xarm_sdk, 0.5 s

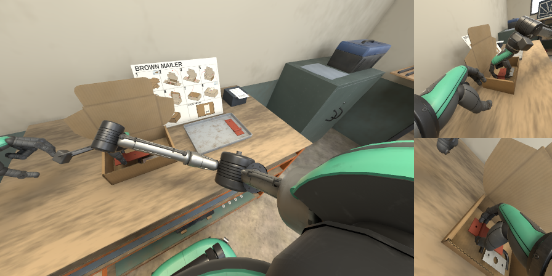R 539 82 55, 0 0 -100, 99 15 0, 37, tips 14 20 124, 24 70 125, 7 74 126, -10 43 56, -22 42 51. L 529 257 142, -15 -53 -83, -62 71 -34, 48, tips 15 -15 124, 24 -78 125, 6 -78 125, -9 -40 66, -21 -39 59. Base. Head -28 40. Camera 134 -39 504, 59 -36 -73, -46 -89 6
right.set_servo_cartesian([538.9, 82.2, 55.4, 179.8, -0.1, 98.5])
right.set_gripper_position(329)
right.move_thumb(13.7, 20.0, 124.1)
right.move_index(23.6, 70.0, 125.1)
right.move_middle(6.6, 74.3, 126.1)
right.move_ring(-10.4, 43.0, 56.3)
right.move_little(-22.0, 41.7, 51.3)
left.set_servo_cartesian([528.8, 256.7, 141.6, -157.9, -25.7, -148.9])
left.set_gripper_position(427)
left.move_thumb(14.7, -15.0, 124.4)
left.move_index(23.6, -78.2, 125.3)
left.move_middle(6.0, -78.3, 125.2)
left.move_ring(-9.5, -40.1, 65.7)
left.move_little(-21.2, -39.0, 59.5)
base.move(0.0, 0.0, 0.0)
head.move(-27.6, 39.9)

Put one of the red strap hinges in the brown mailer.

right.set_servo_cartesian([538.8, 81.3, 49.3, 179.9, 0.0, 98.5])
right.set_gripper_position(196)
right.move_thumb(17.0, 54.9, 112.2)
right.move_index(22.5, 55.5, 121.1)
right.move_middle(5.4, 52.0, 116.2)
right.move_ring(-10.7, 42.6, 55.8)
right.move_little(-21.3, 40.8, 52.1)
left.set_servo_cartesian([528.6, 256.4, 141.7, -157.9, -25.7, -148.9])
left.set_gripper_position(426)
left.move_thumb(14.8, -15.1, 124.4)
left.move_index(24.1, -79.0, 125.8)
left.move_middle(5.8, -78.6, 125.2)
left.move_ring(-9.5, -40.2, 65.3)
left.move_little(-20.8, -39.1, 59.0)
base.move(0.0, 0.1, 0.0)
head.move(-27.4, 39.9)
